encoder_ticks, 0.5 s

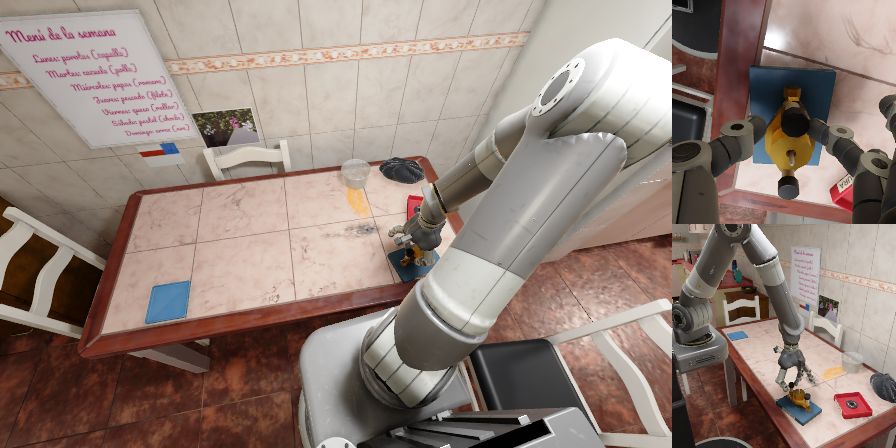R joints 62 31 27 133 -44 26 -16, 367 -229 115, 1 0 -100, 99 12 0, 38, tips 0 -29 176, 30 97 174, 0 32 179, -30 100 174. Torso joints 828. Base. Camera 10 138 902, 56 -16 -82, -27 -96 0
2749,2403,2353,3563,1543,2343,1863,38,0,-29,176,30,97,174,0,32,179,-30,100,174,828,0,0,2048

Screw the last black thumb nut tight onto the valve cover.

2732,2424,2359,3519,1551,2380,1849,31,0,-30,176,30,106,170,0,25,177,-30,108,170,828,0,0,2048
